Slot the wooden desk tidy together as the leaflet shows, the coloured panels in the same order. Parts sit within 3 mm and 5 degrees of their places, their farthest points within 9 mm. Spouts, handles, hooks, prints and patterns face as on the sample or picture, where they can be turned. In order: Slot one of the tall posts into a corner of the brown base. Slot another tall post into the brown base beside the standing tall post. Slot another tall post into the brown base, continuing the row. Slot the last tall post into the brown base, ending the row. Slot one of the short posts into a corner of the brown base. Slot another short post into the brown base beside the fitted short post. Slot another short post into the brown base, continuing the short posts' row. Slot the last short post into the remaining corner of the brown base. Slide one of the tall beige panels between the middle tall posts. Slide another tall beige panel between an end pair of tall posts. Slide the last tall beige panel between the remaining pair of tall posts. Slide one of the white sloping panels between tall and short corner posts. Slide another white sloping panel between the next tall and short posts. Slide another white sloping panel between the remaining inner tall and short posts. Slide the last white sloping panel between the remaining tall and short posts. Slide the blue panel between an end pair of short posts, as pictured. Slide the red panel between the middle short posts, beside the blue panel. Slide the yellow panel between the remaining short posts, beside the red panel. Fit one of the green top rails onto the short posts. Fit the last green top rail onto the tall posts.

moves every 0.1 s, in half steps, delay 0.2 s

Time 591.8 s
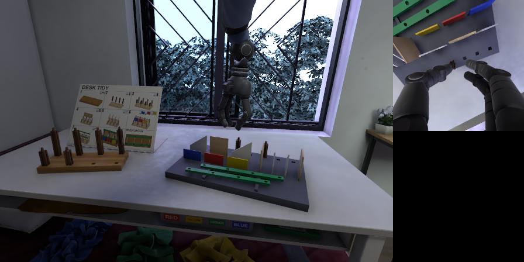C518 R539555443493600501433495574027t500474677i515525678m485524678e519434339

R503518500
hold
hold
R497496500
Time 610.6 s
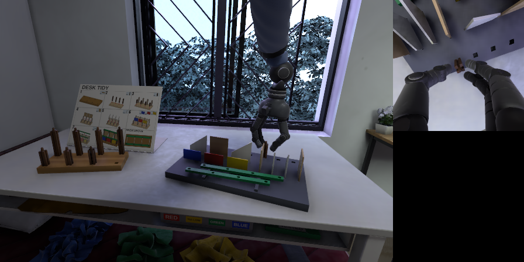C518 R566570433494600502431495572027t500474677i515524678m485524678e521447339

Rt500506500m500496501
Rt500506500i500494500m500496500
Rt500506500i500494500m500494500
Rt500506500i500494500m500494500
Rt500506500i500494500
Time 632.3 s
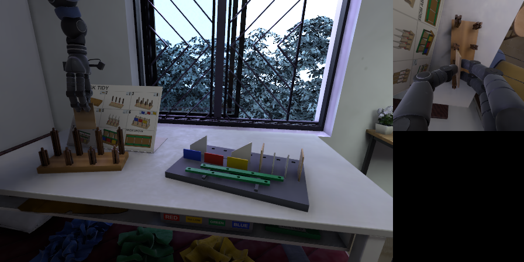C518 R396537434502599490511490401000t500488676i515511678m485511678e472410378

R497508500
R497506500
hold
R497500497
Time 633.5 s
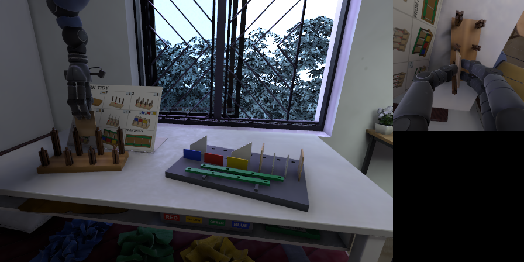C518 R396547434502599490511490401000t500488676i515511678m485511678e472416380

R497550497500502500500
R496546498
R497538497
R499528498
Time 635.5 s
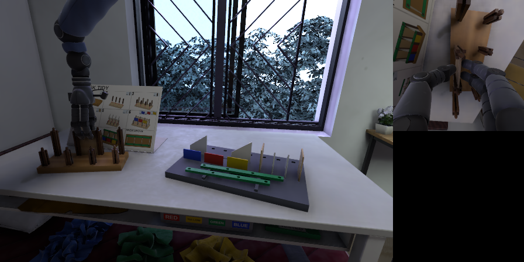C518 R395562434502599490510490401012t500482676i515516678m485516678e471427384

hold
R499496498
R499494498
R499486498
R499474498
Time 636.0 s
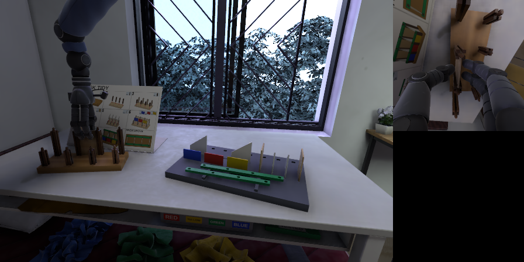C518 R396562434502599490510490401015t500481676i515518678m485518678e471427384

R506454498500502500500m500499500
R516438494500506500500e517462480
R540428491502514499500
R565428486500522500500
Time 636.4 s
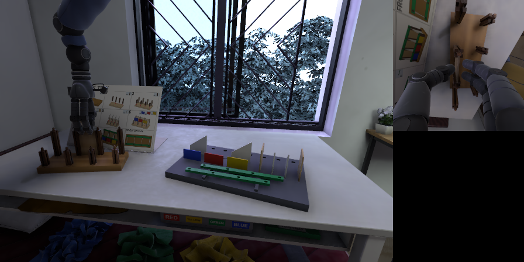C518 R398552433501600490507490401014t500481676i515518678m485517678e474421381

R586446480500528500500
R599468480500532500500
R606486479499534498500e575500437
R608496478499534498500e571504435
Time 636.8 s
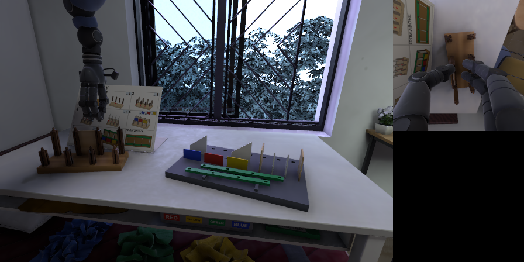C518 R414543430499600491489491401014t500481676i515518678m485517678e489416368

R605502478502534499500e570510434
R607504476502534499500e568518432
R609502476500536497500e564518434
R609504476500536497500e560518432
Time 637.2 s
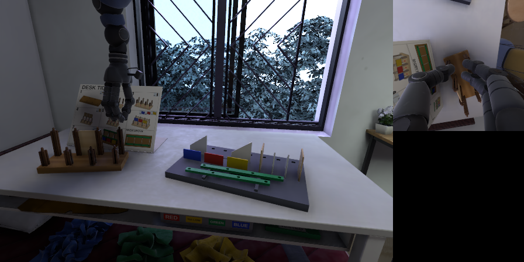C518 R437543426497600492465492407014t500481676i515518678m485517678e504417354

R605504478502534499500e556514430
R607504476502534499500
R605502478499534498500
R607504476499536498500
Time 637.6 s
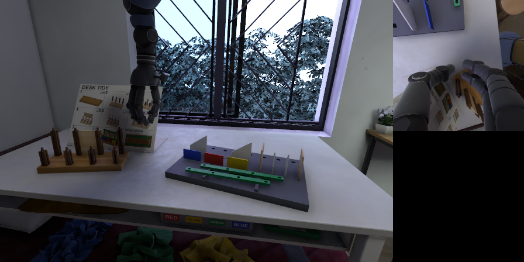C518 R464544421495600494440492421014t500481676i515518678m485517678e516420339

R607504476500536497500e540516436
R605502475502534499500e534512439
R605500478500534497500e531516444
R607502476500534497500e528518447
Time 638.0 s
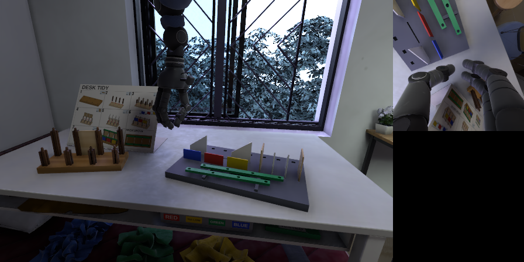C518 R484545417494600495423492436014t500481676i515518678m485517678e525423325

R605504478502534496500e525516449
R605504478500534497500e523518451
R607502476500534497500e520518456
R608502478500534497500e517516461
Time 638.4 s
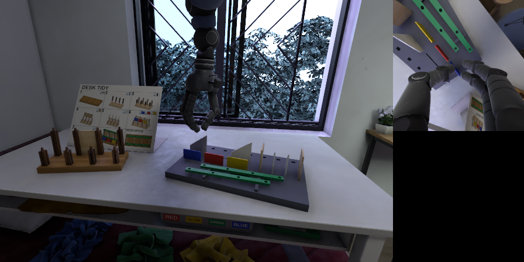C518 R510547412494600497408493460014t500481676i515518678m485517678e530426313

R607502476500536497500e515518466
R607502476500536497500e512518474
R605502478500534497500e510518475
R607502476500534497500e508518482
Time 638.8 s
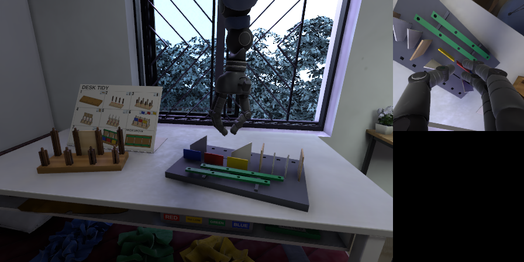C518 R530548408494600498402493482014t500481676i515518678m485517678e534429305

R604502476500534497500e507516486
R605502478500534494500e505518493
R607504476499534496500e501516502
R604506476500534497500
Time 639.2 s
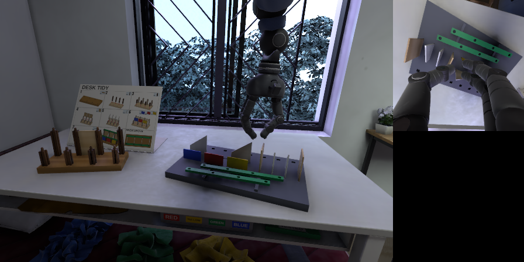C518 R553549403494600500400495507014t500481676i515518678m485517678e535432300

R594508480500532497500
R584512480499528496500
R563514485499522496500
R548516488500516497500
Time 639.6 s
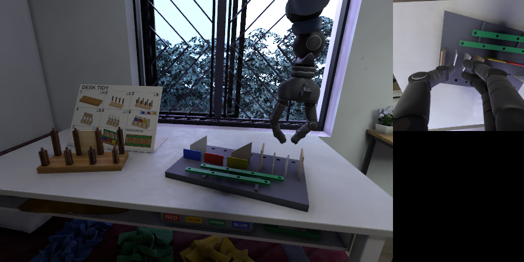C518 R574552399495600500405495530014t500481676i515518678m485517678e536435301

R527516492500510497500
R512512495
R500504500
R497498500502500499500
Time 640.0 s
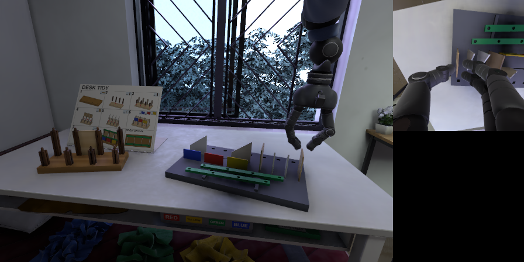C518 R582555398496600500407496538014t500481676i515518678m485517678e535438303

R496496498
hold
hold
hold
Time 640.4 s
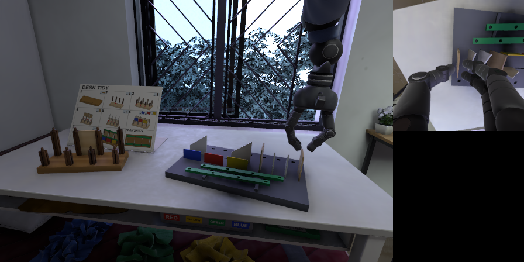C518 R582556398496600501407496538014t500481676i515518678m485517678e536438302

R496504498
R495510497502502499500
R495520497
R497526497e496514520
R497522500e496514520
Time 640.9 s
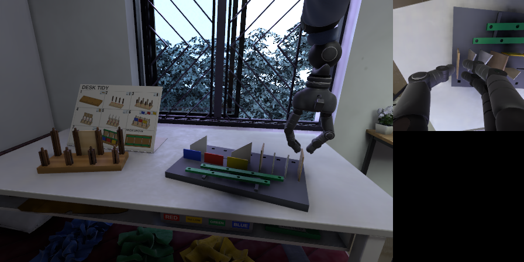C518 R581559398497600502408497538014t500481676i515518678m485517678e536440302

R497510500
R497502497
hold
hold
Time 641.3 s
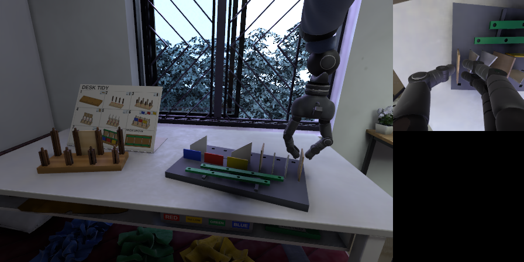C518 R582563398497600502408496538014t500481676i515518678m485517678e536441303

Rt500504500i500495500m500495500
hold
Rt500504500i500495500m500495500
R496496498t500504500i500495500m500495500
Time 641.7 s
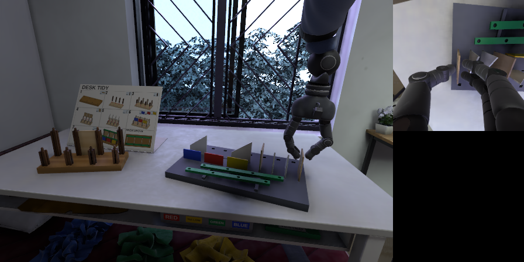C518 R582562398497600502408496538009t500483676i515515678m485514678e536441302

Rt500504500i500495500m500495500
Rt500504500i500495500m500495500
Rt500500499i500499499m500499499
Rt500503498i500498498m500497498
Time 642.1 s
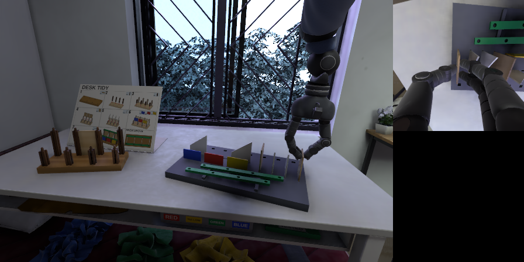C518 R581562398497600502408496538001t500486677i515510679m485510679e536441302

R499492498t500504498i500497498
R497482500
R496466498
R496452498t500504499m500497499
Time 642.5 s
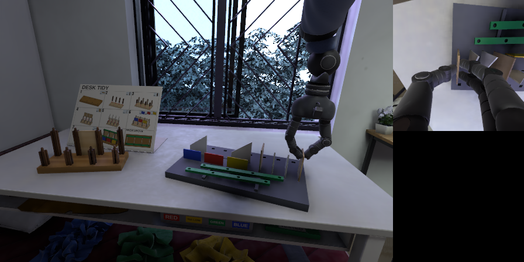C518 R581561398497600502408496538001t500487676i515510678m485510678e536440302

R494434500
R490418501500498500500
R481402506500494500500e492456507
R465398509497488500500
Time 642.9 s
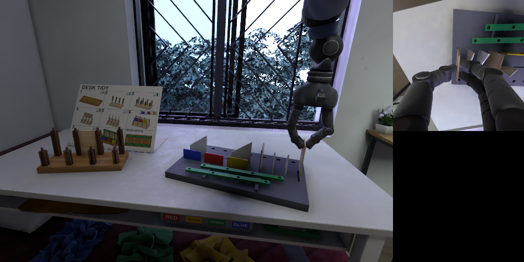C518 R581546398497600502407496538001t500487676i515510678m485510678e536435299

R442404513497480500500
R421422519498472501500
R406446520498468501500
R396466524498464501500
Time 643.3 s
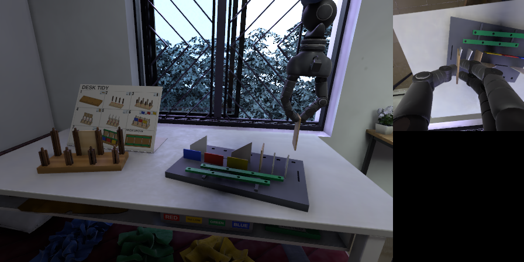C518 R570530400497600501403497525001t500487676i515510678m485510678e535425297

R389482525498462501500e492482515
R389490525498462501500
R391494524500462503500
R391498524500462503500
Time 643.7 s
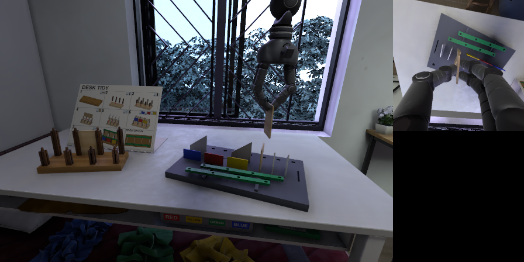C518 R546525406498600500400498495001t500487676i515510678m485510678e534421299

R392498525501462502500e485476534
R389496525501462502500e477460541
R389494525500462503500e477468544
R388496523498462501500e480484544
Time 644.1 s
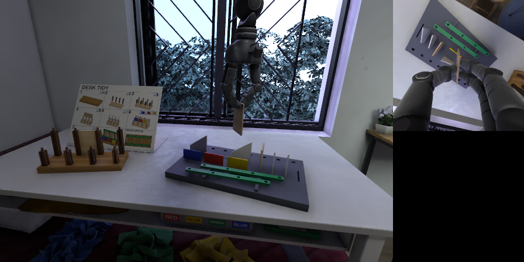C518 R523526411497600499405497468001t500487676i515510678m485510678e531415304

R392496525500462500500e481490545
R392496525501462502500e480490547
R392496525500462503500e477490549
R391496524500462503500e474490555
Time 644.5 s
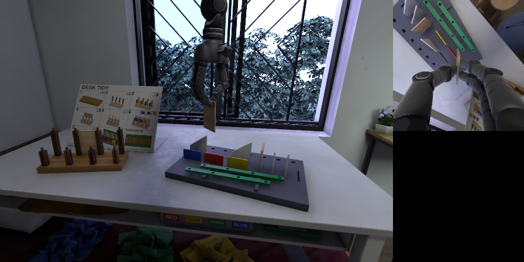C518 R501526416498600498418497443001t500487676i515510678m485510678e526411314

R391496524500462500500e472490553
R391494524500462500500e468488557
R388496523500462503500e465490560
R391494524500462503500
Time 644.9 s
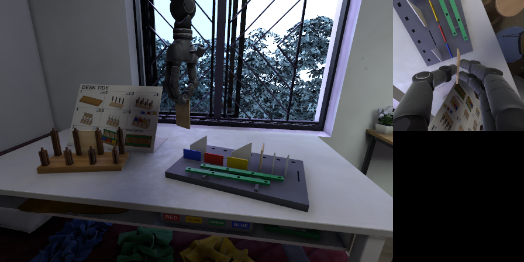C518 R481526421499600497434497425001t500487676i515510678m485510678e519407326

R391496524500462500500
R392496525500462500500
R389496525501462502500e452490563
R389496522501462502500e447490564
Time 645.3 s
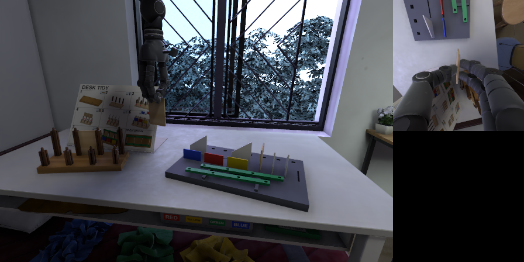C518 R456525427500600496461496408001t500487676i515510678m485510678e510405339

R391496524500462500500e445490564
R391498524500462500500e442492564
R395500522501464502500e441492560
R405502519501468502500
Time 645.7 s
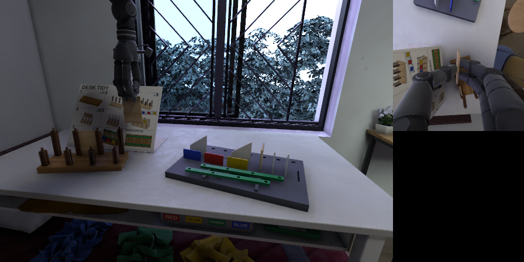C518 R433525432501600496488496401001t500487676i515510678m485510678e498401353

R421506516501472502500
R435510514500476500500
R454512511500484500500
R473512505501492502500
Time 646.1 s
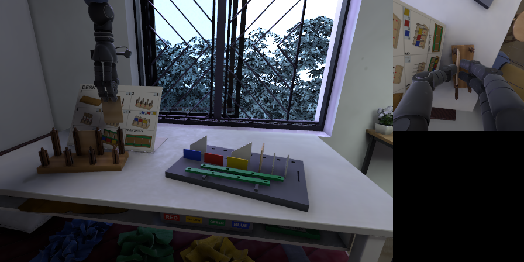C518 R417528435502600496507496400001t500487676i515510678m485510678e487401363

R487508501
hold
R497498497500500500500
hold
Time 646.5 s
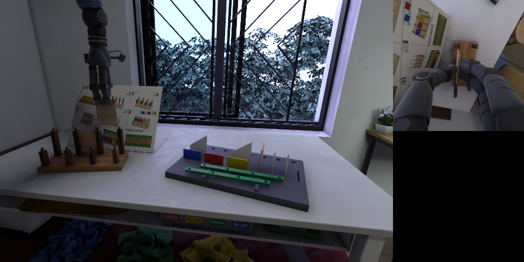C518 R415529436501600497510497401001t500487676i515510678m485510678e485402366

hold
hold
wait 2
Rt500504498i500498500
hold
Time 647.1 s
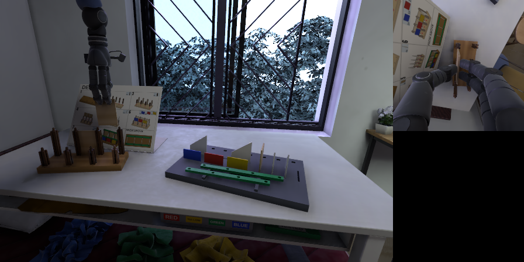C518 R415529436501600497510497401001t500487676i515510678m485510678e485402366

hold
R497500500498498501500
R499506498498494501500
R497514497
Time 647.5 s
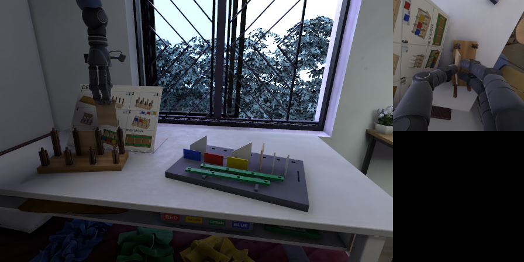C518 R415530436501600496510496401001t500487676i515511679m485510678e485402366

R497516497
R496516498
R497512500i500496499m500496499
R497510500
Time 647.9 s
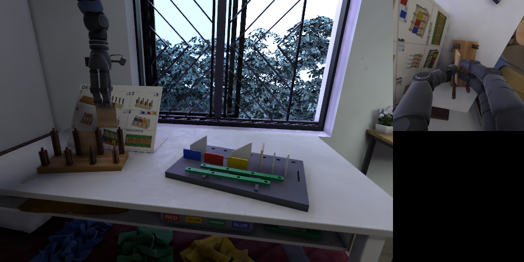C518 R415533435500600496512496401001t500487676i515511679m485510678e485404367

R499508498
R497508497
R497510497
hold
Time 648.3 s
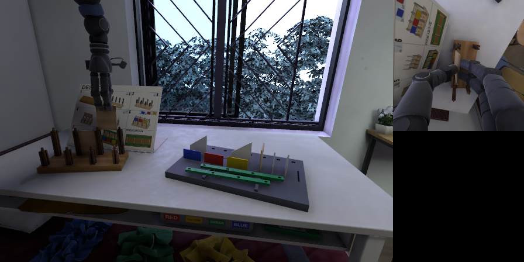C518 R415536435500600496512496401000t500487676i515511679m485510678e485406367

R497500500
hold
hold
R496490498
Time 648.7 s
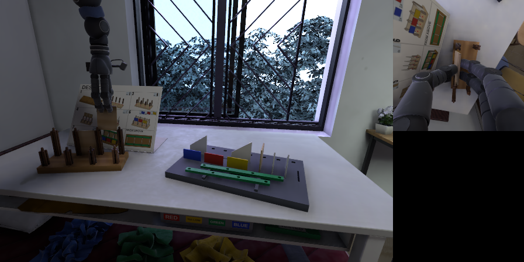C518 R415536436500600496512496401000t500487676i515511679m485510678e485407367

R496480498
R499466498e496480493
R499458498
R497462500
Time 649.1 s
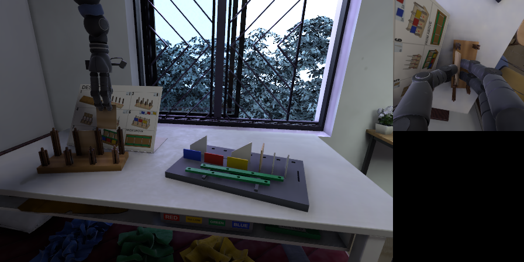C518 R416532436501600496512496401000t500487676i515511679m485510678e485404366

R496476498
R497488500
hold
hold
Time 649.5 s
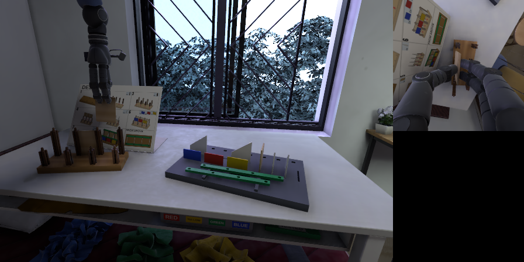C518 R415528435500600496512496401000t500487676i515511679m485510678e485401365

hold
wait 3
R499500498502498499500
R499502498503498497500
R500502500505498496500i500496498
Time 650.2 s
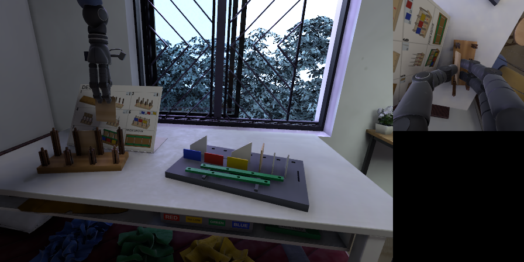C518 R415528435500600496512496401000t500487676i515511679m485510678e485401365

R500504500506498495500
R499506498506496495500
R499508498506496495500
R499510498
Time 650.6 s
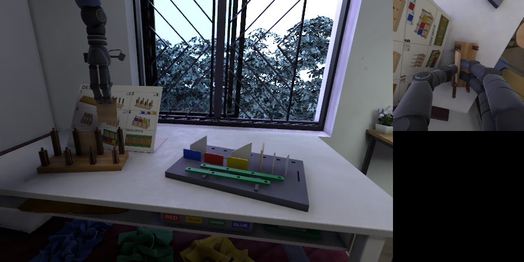C518 R416529436503600500514499401000t500487676i515510678m485510678e484401365

R497514500
R497514500
R499512498
R499510498
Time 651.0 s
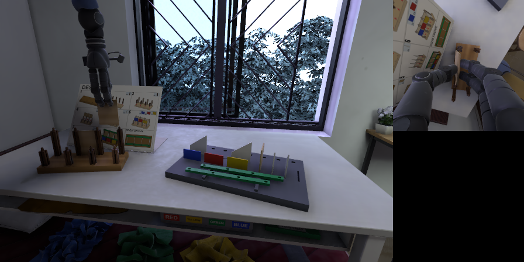C518 R416532436505600501516501401000t500487676i515510678m485510678e484402366

R497508497503502500500
R496508498
R496506498500500500500
R497504500
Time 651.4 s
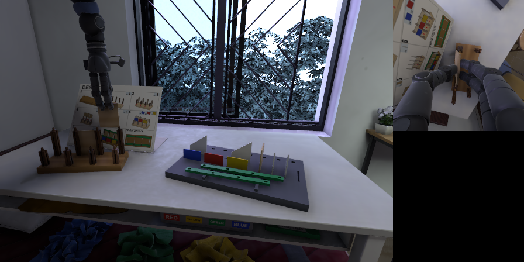C518 R416535436505600502515502401000t500487676i515510678m485510678e485404366

hold
hold
hold
R497488497
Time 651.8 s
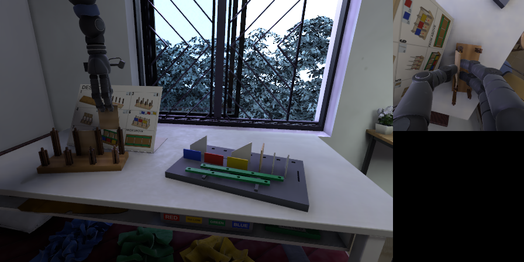C518 R416536436505600502515501401000t500487676i515510678m485510678e485404367

R499478498
R497466500
R496460498e496476493
R496466498
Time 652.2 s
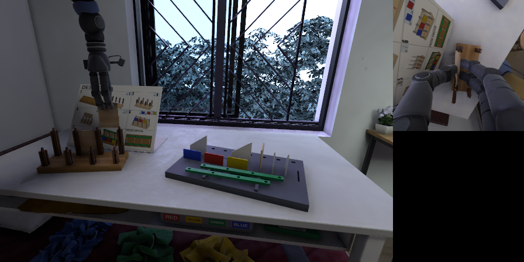C518 R416532436505600502515501401000t500487676i515510678m485510678e485402366

R497476500
hold
R497494500
hold
